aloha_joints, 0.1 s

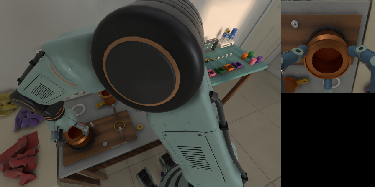R joints -39 18 101 -9 53 -6, 361 300 120, 1 0 -100, 65 76 1, 80, tips 0 -49 146, 40 24 146, -42 24 146. Torso joints 184. Base. Camera 43 170 627, 53 -33 -78, -52 -85 0
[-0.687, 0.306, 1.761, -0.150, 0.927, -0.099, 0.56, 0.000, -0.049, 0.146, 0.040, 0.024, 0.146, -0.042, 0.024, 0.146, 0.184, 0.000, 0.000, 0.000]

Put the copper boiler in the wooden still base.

[-0.686, 0.311, 1.766, -0.151, 0.917, -0.098, 0.46, 0.000, -0.026, 0.142, 0.012, 0.009, 0.137, -0.013, 0.006, 0.137, 0.184, 0.000, 0.000, 0.000]
